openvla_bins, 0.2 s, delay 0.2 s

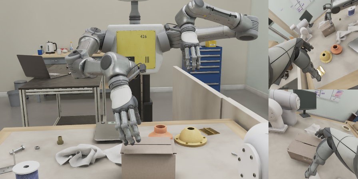R 15 126 852, 39 91 18, -12 24 -96, 104, tips 7 -25 126, 25 129 125, 6 129 125, -11 129 121. L 224 -100 1198, 2 98 22, -7 -22 97, 104, tips 9 10 133, 25 -112 135, 6 -113 135, -11 -113 131. Camera 455, -2 -98 -22

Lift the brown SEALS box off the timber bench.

127 128 127 128 128 128 255 128 128 128 128 128 128 128 128 128 128 128 128 128 128 128 128 128 128 255 128 128 128 128 128 128 128 128 128 128 128 128
